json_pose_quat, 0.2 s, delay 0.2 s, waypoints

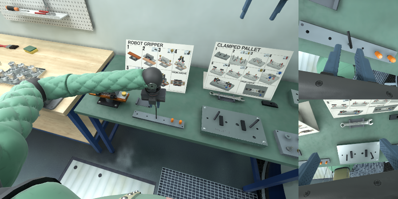R 860 -351 1328, 0 0 -100, 0 -100 0, 110. L 589 48 979, 13 -6 -99, -2 -100 6, 26. Base. Head 8 49. Camera 142 9 1556, 64 10 -76, 15 -99 0
{"right": {"position": [0.860, -0.351, 1.328], "rotation": [0.000, -1.000, 0.000, 0.001], "gripper": 0.110}, "left": {"position": [0.589, 0.048, 0.979], "rotation": [0.031, 0.997, -0.007, 0.065], "gripper": 0.026}, "base": [0.000, 0.000, 0.000], "head": [0.148, 0.861]}

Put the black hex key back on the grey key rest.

{"right": {"rotation": [-0.001, -1.000, 0.000, 0.000]}, "left": {"position": [0.587, 0.060, 0.977], "rotation": [0.119, 0.950, -0.212, 0.195]}, "base": [0.000, 0.000, -0.001], "head": [0.148, 0.860]}
